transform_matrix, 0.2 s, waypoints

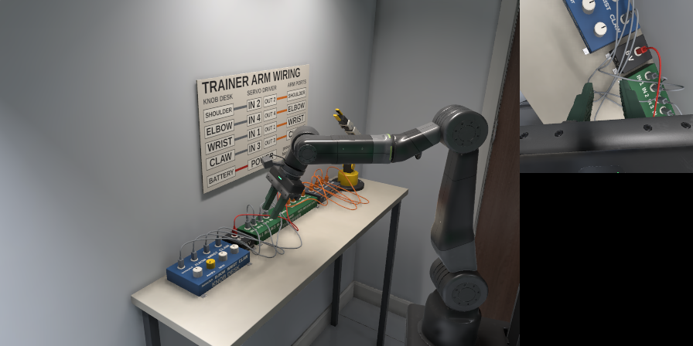R 575 74 970, 41 9 -91, 73 -63 26, 34. Base. Camera 247 1079 1463, 32 -89 -34, -94 -33 -1
matrix: 0.547 0.733 0.406 0.575 0.773 -0.627 0.091 0.074 0.321 0.264 -0.910 0.970; gripper: 0.034
base: 0.000 0.000 0.000

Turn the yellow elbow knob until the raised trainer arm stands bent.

matrix: 0.441 0.831 0.340 0.586 0.859 -0.500 0.106 0.108 0.258 0.245 -0.935 0.972
base: -0.001 0.000 0.000
